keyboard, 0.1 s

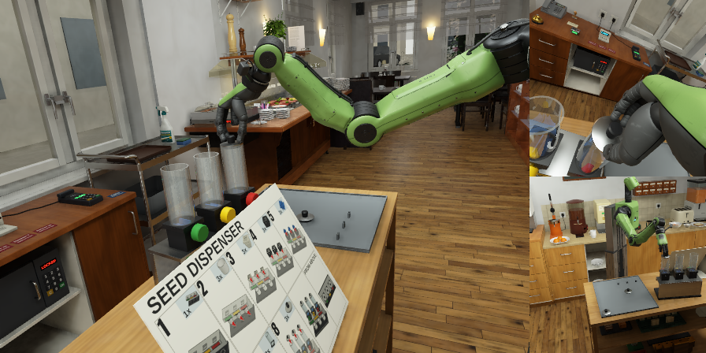R -97 186 927, -10 99 -9, -75 -1 66, 35, tips 15 20 124, 23 71 125, 5 70 125, -10 42 62. Base. Camera 519, -2 30 95, 100 8 0

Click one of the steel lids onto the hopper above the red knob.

> r3 x1
